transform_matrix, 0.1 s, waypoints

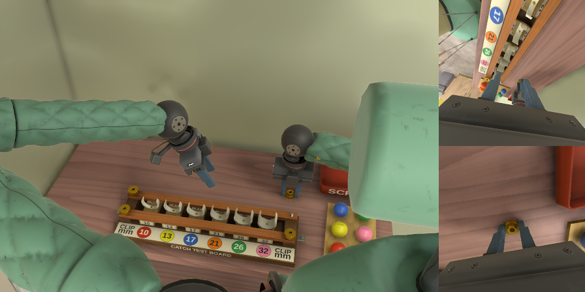R 739 -34 14, 0 0 -100, -26 -97 0, 28. L 656 205 193, 0 -42 -91, 100 -2 1, 46. Base. Camera -148 223 1022, 74 -4 -67, -6 -100 -1
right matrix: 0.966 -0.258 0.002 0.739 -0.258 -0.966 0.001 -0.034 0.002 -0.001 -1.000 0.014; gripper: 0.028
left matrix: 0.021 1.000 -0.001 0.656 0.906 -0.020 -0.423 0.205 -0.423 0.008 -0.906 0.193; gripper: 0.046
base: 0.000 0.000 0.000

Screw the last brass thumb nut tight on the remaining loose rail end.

right matrix: 0.966 -0.258 0.000 0.739 -0.258 -0.966 0.004 -0.034 -0.001 -0.004 -1.000 0.022; gripper: 0.019
left matrix: -0.119 0.993 -0.002 0.657 0.881 0.105 -0.461 0.201 -0.458 -0.057 -0.887 0.195
